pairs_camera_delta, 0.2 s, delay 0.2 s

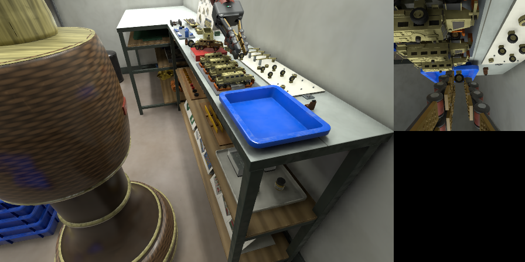R 135 -253 592, 22 92 -32, 97 -18 15, 15. Base. Camera 1052, -4 -78 -62

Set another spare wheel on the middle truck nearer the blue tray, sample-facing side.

position x=-39 y=+1 z=+28 rotation rx=-0.1 ry=+0.4 rz=+0.3 grip=-7 | base forward=+0 left=+0 turn_left=+0.0
